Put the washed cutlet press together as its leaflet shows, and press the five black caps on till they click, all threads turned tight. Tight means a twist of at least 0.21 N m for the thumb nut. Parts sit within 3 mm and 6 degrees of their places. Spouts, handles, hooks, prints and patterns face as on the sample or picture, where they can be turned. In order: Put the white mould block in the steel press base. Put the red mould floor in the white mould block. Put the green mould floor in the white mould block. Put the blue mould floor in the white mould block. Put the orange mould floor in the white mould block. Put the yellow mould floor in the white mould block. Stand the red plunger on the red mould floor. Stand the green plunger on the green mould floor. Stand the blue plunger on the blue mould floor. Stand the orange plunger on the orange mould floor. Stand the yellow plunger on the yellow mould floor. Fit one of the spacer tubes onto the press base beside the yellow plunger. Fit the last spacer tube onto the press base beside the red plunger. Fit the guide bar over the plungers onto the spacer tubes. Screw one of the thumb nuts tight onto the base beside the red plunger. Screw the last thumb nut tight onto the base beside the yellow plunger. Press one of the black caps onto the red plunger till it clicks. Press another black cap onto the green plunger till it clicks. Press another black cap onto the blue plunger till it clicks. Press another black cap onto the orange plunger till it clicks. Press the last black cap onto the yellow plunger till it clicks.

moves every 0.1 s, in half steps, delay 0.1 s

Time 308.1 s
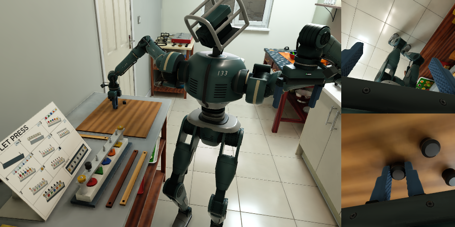C528 R414679613500600500516500599023e471575619 L602583424501600500400501493110e661562456

R507450427e506460489
R509456407e495462484
R512468397e484470480
R512476393498502499500e477478479
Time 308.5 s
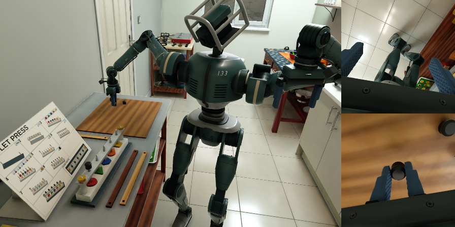C528 R416669597499600500516500599023e470567615 L603583424501600500400501493110e661562456

R510480392e469488477
R511482390e467496478
R511484390e462504477
R512484393499502497500e457510475
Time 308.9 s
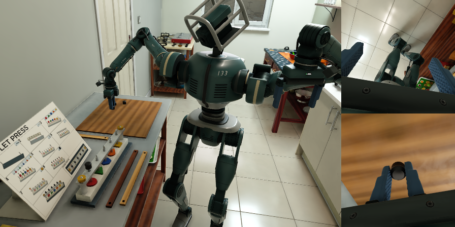C528 R418664573499600500517500599023e463565610 L603583424501600500400501493110e661562456

R512484393e453514473
R511484390e449522468
R510484392e447530467
R512484393e446540464
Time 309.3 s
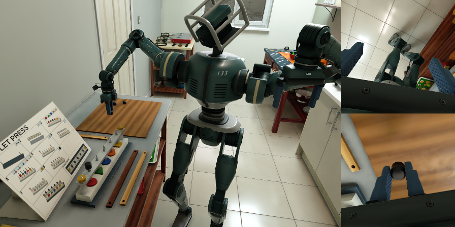C528 R420661550500600500517500598023e452570604 L603583424500600500400501493110e661562456

R510484392
R510484392500502500500
R510484392
R510484392
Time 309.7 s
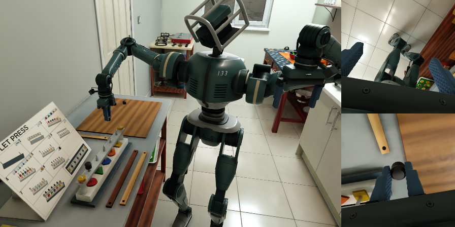C528 R422657526500600500518500598023e439582593 L603583424500600500400500493110e661562456

R510484392
R510484392
R511484390
R511484390
